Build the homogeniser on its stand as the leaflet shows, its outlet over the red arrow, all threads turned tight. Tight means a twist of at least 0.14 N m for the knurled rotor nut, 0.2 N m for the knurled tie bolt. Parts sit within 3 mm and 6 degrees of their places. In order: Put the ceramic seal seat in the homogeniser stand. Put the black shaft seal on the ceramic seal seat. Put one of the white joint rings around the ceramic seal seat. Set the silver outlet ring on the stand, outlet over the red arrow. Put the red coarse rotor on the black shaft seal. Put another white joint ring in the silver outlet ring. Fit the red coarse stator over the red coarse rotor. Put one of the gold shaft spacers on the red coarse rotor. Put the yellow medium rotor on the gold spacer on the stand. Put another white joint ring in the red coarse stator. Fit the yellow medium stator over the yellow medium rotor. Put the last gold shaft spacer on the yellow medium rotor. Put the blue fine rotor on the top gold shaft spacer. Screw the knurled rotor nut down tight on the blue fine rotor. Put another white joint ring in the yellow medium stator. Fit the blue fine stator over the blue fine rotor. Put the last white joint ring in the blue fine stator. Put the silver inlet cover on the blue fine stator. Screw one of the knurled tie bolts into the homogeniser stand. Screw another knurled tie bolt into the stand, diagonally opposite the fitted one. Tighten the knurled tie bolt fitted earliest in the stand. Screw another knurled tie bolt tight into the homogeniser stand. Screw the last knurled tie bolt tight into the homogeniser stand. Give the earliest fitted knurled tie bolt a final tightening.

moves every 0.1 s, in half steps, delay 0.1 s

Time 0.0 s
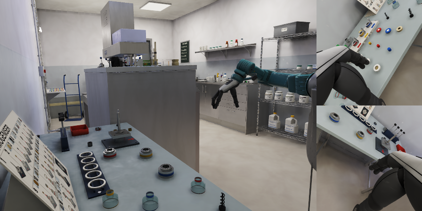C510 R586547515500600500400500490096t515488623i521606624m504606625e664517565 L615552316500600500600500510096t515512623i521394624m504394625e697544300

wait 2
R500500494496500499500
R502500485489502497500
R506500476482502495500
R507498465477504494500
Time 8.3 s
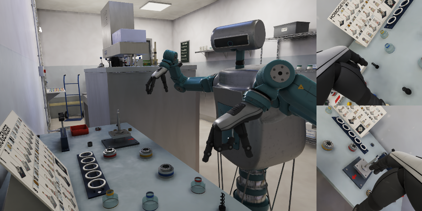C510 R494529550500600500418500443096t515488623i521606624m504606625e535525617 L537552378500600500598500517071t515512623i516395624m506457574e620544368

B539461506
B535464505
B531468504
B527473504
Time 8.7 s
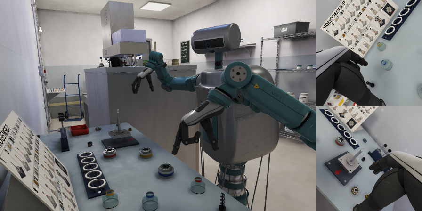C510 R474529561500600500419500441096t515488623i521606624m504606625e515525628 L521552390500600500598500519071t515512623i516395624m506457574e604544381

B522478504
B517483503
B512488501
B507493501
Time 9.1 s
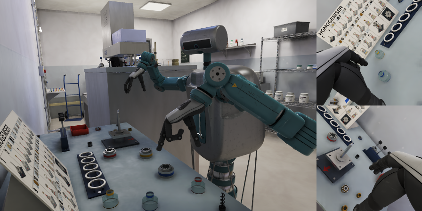C510 R464529566500600500419500441096t515488623i521606624m504606625e504525634 L512552395500600500598500520071t515512623i516395624m506457574e596544387

hold
hold
hold
hold
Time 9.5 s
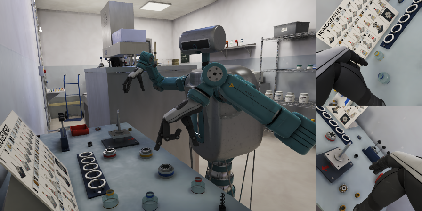C510 R464529566500600500420500441096t515488623i521606624m504606625e503525634 L512552395500600500598500520071t515512623i516395624m506457574e595544388

hold
hold
hold
L517510479506504500500t500496501i500504501
L537524454513508502500t500490501i499509501
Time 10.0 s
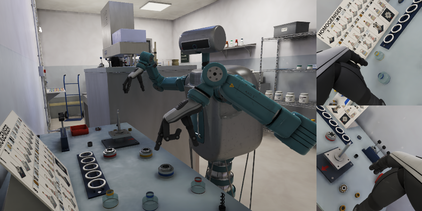C510 R464529567500600500420500441096t515488623i521606624m504606625e503525634 L512552396500600500598500520071t515512623i516395624m506457574e595544388

L557538430522512504500t500489501i500511501
L570546416526514503500t500487500i500513500
L576554408528516502500t500488500i500513500
L575560406528516502500t500487500i500513500
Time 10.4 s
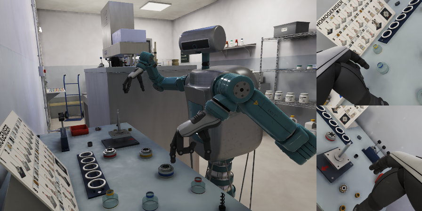C510 R464529567500600500420500441096t515488623i521606624m504606625e503525634 L522559383498599514599500512053t515500624i515407625m506457574e601555395

L575564406527516501500t500494500i500506500
L572568409527516499500t501483499i501516499m500500498
L565572415525516499500t500497500i500502500m500499500
L556576426520514498500t500491499i500510499m500500499
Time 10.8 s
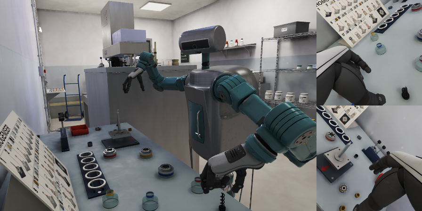C510 R464529567500600500420500441096t515488623i521606624m504606625e503525634 L538572364499594535600501501033t516487624i516421625m506457574e601557396

L540566449513510496500t499504500i499494500m500500501
L523552471505504496500
L509528487
L503510497499500498500
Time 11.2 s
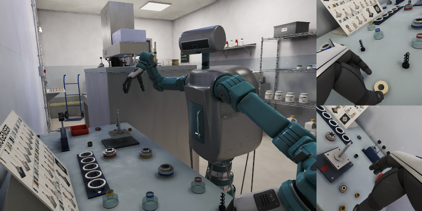C510 R464529567500600500420500441096t515488623i521606624m504606625e503525634 L547587354502589546600501494031t515485624i515421625m506457574e596552392

hold
hold
hold
L498510509t500494500i500505500
L499518519
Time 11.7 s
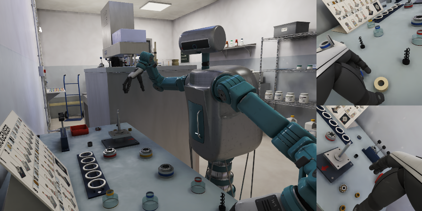C510 R464529567500600500420500441096t515488623i521606624m504606625e503525634 L547587353503589546600500493032t515486624i515420625m506457574e596552392

L502524520
L502522514t500494500i500506500
L500514508t500490500i500511500
Lt500490500i500511500
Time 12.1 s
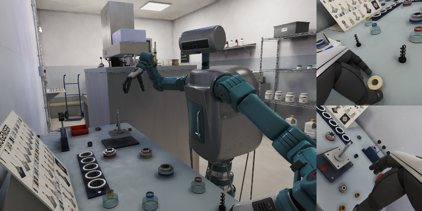C510 R464529567500600500420500441096t515488623i521606624m504606625e503525634 L547592357503589545600500494022t515479624i515427625m506457574e598556394

Lt500490500i501511500
Lt499499499i500501499
L500506500t499494498i501505498m500500498
Lt500489497i502510497m500500497
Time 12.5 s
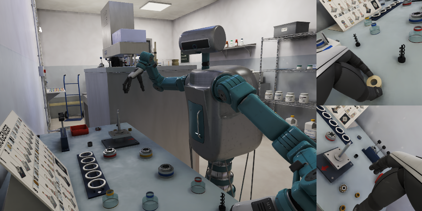C510 R464529567500600500420500441096t515488623i521606624m504606625e503525634 L547592357503589545600500493015t516475625i515432625m506457574e598556394

Lt500489497m500500497
R501500498 L500500500t500487497i502511497m500500497
R517506493500492500500 L499476502500502500500i501511497m500500497
R538510487500484500500 L498446507t499489498i500509498m500500497e519474493
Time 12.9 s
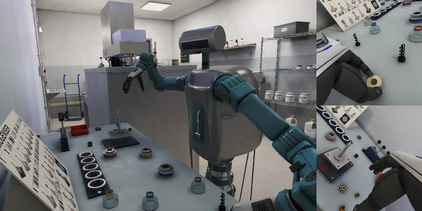C510 R464529567500600500420500441096t515488623i521606624m504606625e503525634 L547592357503589545600500494014t516474624i516433625m506457571e598556394

R562516482500476500500 L492416523498502501500t500494499i500505499m500500497e529466494
R577520478500470500500 L483402544500504500500t500495499i500504499m500500497e535466500
R578522476499466498500 L473412574500508500500t501494499i501506499m500500497e531484508
R573522477499468498500 L465432597502510499500t501492498i501508498m500500497e525502514
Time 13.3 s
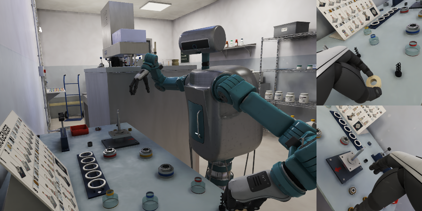C510 R477533562499600501432500426096t515488623i521606624m504606625e509525638 L545574364504590544600500491015t515474624i515432625m506456566e605550394

R557516482498476499500 L462456608502512501500t501491498i501509498m500499498
R542512488498484499500 L464472608502512501500t501490498i501511498m500499498
R521506492499490498500 L469488588502510501500t501488497i501512497
L478496562i502512497m500499499
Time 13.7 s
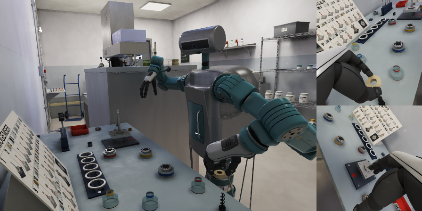C510 R488536559500600500445500417096t515488623i521606624m504606625e512525640 L538565385508590543598499483015t516474624i515433625m506456563e608553397

R499500498 L488500532502502501500
L495500512t501490498i502510498
Lt501491498i501509498
Lt500495499i500505499
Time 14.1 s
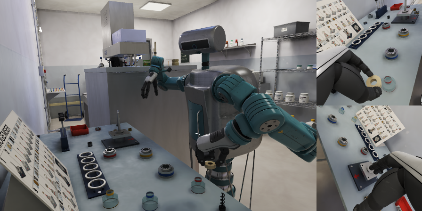C510 R489536558500600500446500416096t515488623i521606624m504606625e512525640 L536565392509589544598500481015t516474624i515433625m506455563e608554398

Lm500500501
R501496502 L502496499m500501502
R502484501e504486501 L502486499e494494500
R502468501501500502500e506472498 L502470499e488486501
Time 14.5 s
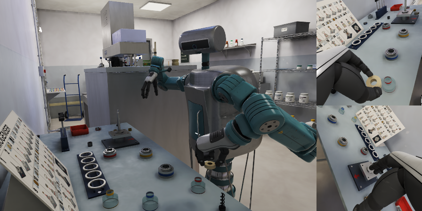C510 R489535559500600500445500416096t515488623i521606624m504606625e512524640 L536565392508589544598500481015t516474624i515433625m506455564e607554398

R502454499e503462497 L500454500e488474501
R502446499e498460492 L502446499e489466497
R500444500e495460491 L500444500e491464496
R498448501e498460492 L500450500e493462496
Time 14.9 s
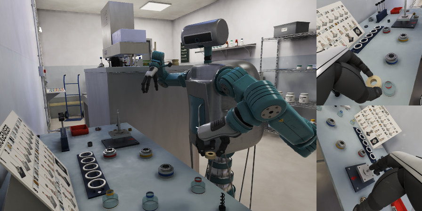C510 R489525559499600500446500416096t515488623i521606624m504606625e512516638 L536555391508589544598500481015t516474624i515433625m506456564e605547398

R500456500e503462495 L500456500e496462499
R500458500e506462498 L500458500e496462499
R499458498e505460496 L498456501e496462499
R498458499e503460497 L498456499e494462500
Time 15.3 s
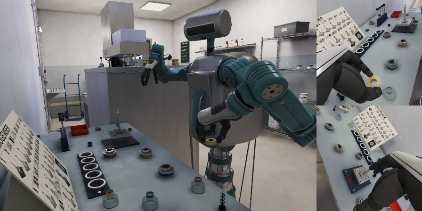C510 R489516559500600500445500416096t515488623i521606624m504606625e512509638 L536546392508589544598500481015t516474624i515433625m506456564e604541398

R498462499e506462498 L499460498e494464502
R498470501e511464503 L500472500e497468505
L498486501e497484505
Le497498503
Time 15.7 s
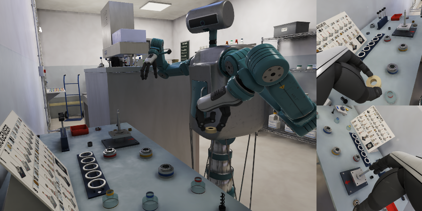C510 R489508559500600500446500416096t515488623i521606624m504606625e514500638 L536538391509589544598500481015t516474624i515433625m506456564e603533398

L500500500
hold
R500498500
hold
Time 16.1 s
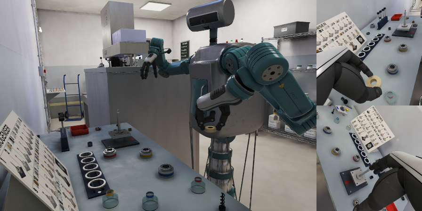C510 R488508559500600500446500416096t515488623i521606624m504606625e514500638 L536538391508589544598500481015t516474624i515433625m506456564e603534398

B500500498
B502499492
B506497481
B510494469
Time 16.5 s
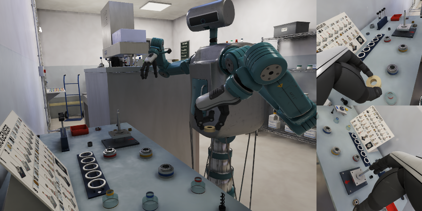C510 R489508560499600500445500417096t515488623i521606624m504606625e515500638 L534538392509589544598500480015t516474624i515433625m506456564e601534398

R496500501499500498500 B513492458
B515490449
B518489441
B520488434
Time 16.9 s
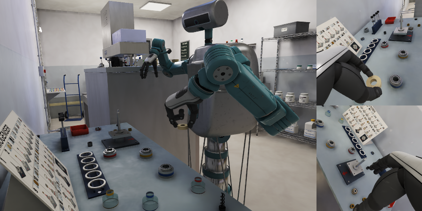C510 R488508573500600500435500424096t515488623i521606624m504606625e524500648 L513538401514589543595500468015t516474624i515433625m506456564e581534399

B521487428
B522485425
B523485423
B523485423
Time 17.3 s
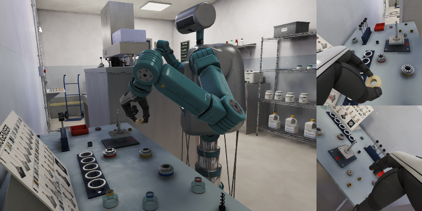C510 R492508596500600500420500440096t515488623i521606624m504606625e542500661 L479538422523589539586500449015t516474624i515433625m506456564e545533406

B522486424
B521486428
B520487433
B519488439
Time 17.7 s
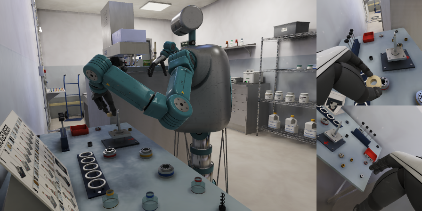C510 R502508622500600500407500462096t515488623i521606624m504606625e571500673 L446538457532589531570500428015t516474624i515433625m506456564e502533427

B516490446
B513492456
B510494466
B507496477
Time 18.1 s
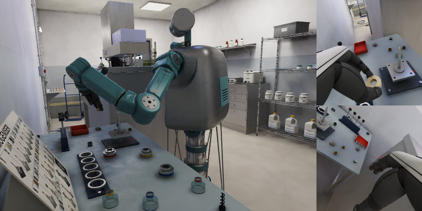C510 R511508635500600500403500476096t515488623i521606624m504606625e583500675 L432538480537589526559500419015t516474624i515433625m506456564e486533439

B503498489
hold
hold
hold
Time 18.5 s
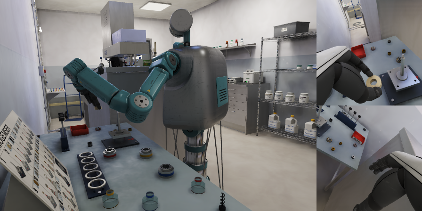C510 R514508638500600500402500480096t515488623i521606624m504606625e588500675 L429538487537589525556500417015t516474624i515433625m506456564e481534444

hold
hold
L500500500
hold
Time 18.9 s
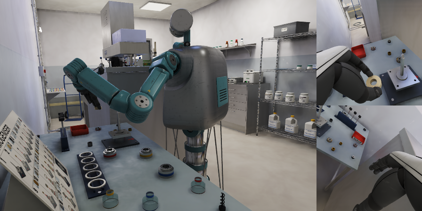C510 R514508638500600500402500480096t515488623i521606624m504606625e588500675 L429538487537589525556500417015t516474624i515433625m506456564e481534444

hold
L512498526500502500500e509490489
L526498555500506500500e516476477
L543498584500510500500e513476480
L550502604502512499500i501507498e500490494
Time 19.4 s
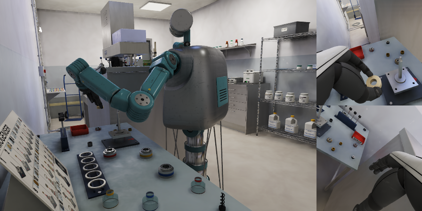C510 R514508638500600500402500480096t515488623i521606624m504606625e588500675 L432538494538589524553500415015t516474624i515433625m506456564e483530441

L553508612502512499500t501493499i502508498m500499500
L550514604502512499500t501491498i502510497m500499499
L538520576502508499500t501489498
L524524549502504499500t501488497i501511497m500500499
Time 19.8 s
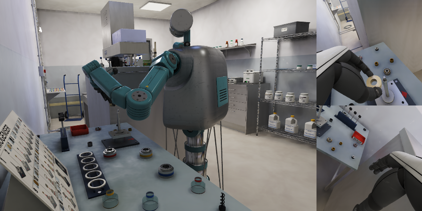C510 R514508638500600500402500480096t515488623i521606624m504606625e588500676 L441539513540589520546500411015t516475624i516433625m506455564e481530441

L511518524502502499500t501487497i501512497
Lt501489498i501510498m500500499
Lt501494499i501506499
Lt501495499i501505499m500500501
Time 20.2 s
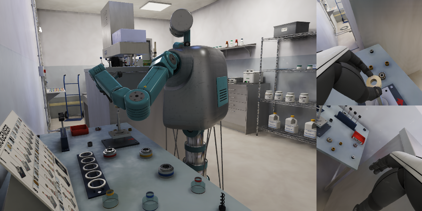C510 R514508638500600500402500480096t515488623i521606624m504606625e588500676 L445543520541589520544500410015t516474624i515433625m506455563e480530442

Lt500495499
L500510500
L498528501m500500501
L498540499502500501500
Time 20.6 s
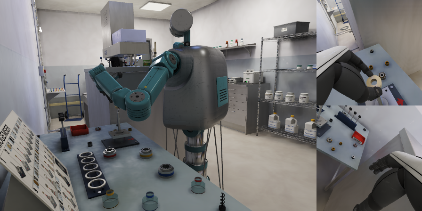C510 R514508638500600500402500480096t515488623i521606624m504606625e588500676 L445545520541589520544500410016t516475624i515433625m506455564e481531442

L500538500
L500536500
L500540500
L500554500
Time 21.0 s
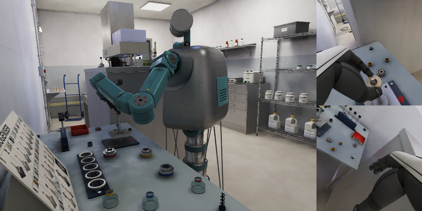C510 R514508638500600500402500480096t515488623i521606624m504606625e588500676 L445553520540589521544501410016t516475624i515433625m506455564e485535443

L500572500
L500580500
L500574500
L500558500t501493498i501507498
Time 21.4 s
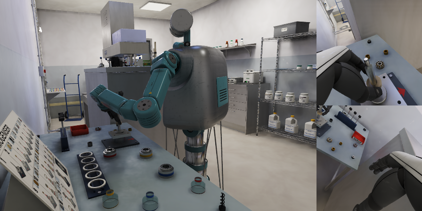C510 R514508638500600500402500480096t515488623i521606624m504606625e588500676 L445567520541589521544501410016t516475624i515433625m506455564e489538444

L500540500t500494499i500506499m500500499
L500524500i500505499
Lt500495499m500501500
L500502500
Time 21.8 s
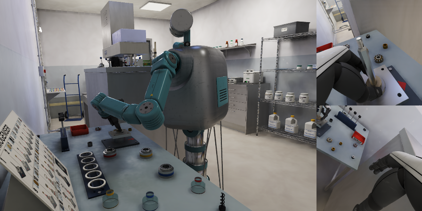C510 R514508638500600500402500480096t515488623i521606624m504606625e588500676 L445575520540589521544501410016t516475624i515433625m506455564e491541446

Lm500500501
hold
Lt500496499i501504499
Lt500499500i500501500
Lt500501500i500499500
Lt500501500i500499500
Lt500502500i500498500
Lt500503500i500497500m500501500
Lt500506500i500494500m500501501
Lt500506500i500493500m500501505
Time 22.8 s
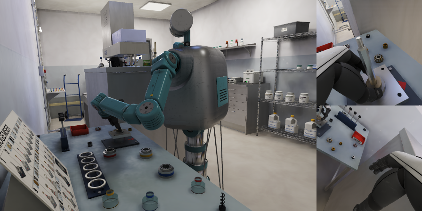C510 R514508638500600500402500480096t515488623i521606624m504606625e588500676 L445575520540589521544501410020t516478624i515430625m506456565e491541446

Lm500500506
Lt499502500i500497500m500500506
Lm500500505
hold
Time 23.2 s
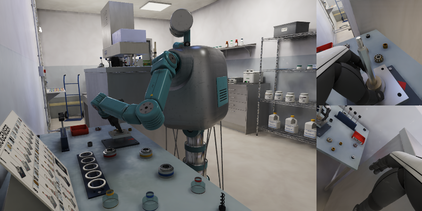C510 R514508638500600500402500480096t515488623i521606624m504606625e588500676 L445575520540589521544501410028t515483624i515423625m506457571e491541446

hold
hold
L500496500
L500474500
L500448500
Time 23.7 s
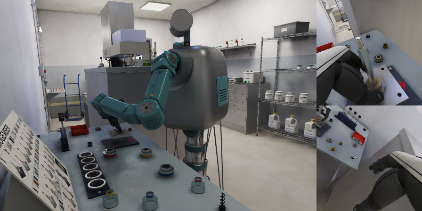C510 R514508638500600500402500480096t515488623i521606624m504606625e588500676 L445574520540589521544501410028t515483624i515423625m506457574e491540446

L500418500
L500398500
L500392500
L500400500t500499500i500501500
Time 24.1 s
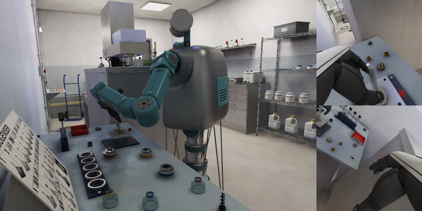C510 R514508638500600500402500480096t515488623i521606624m504606625e588500676 L445556520540589521544501410028t515483624i515423625m506457574e485535443

L496422499499498498500
L486448496499496498500
L468482490500488500500
L449512483500480500500
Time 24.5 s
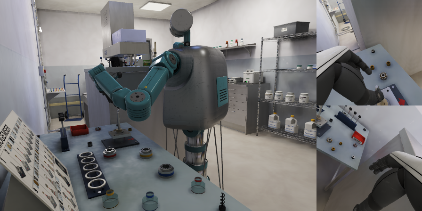C510 R514508638500600500402500480096t515488623i521606624m504606625e588500676 L443542519540589521546501411027t515483624i515424625m506457574e480530442

L431542478500474500500
L420562475500470500500
L418576474500468500500
L418584474500468500500
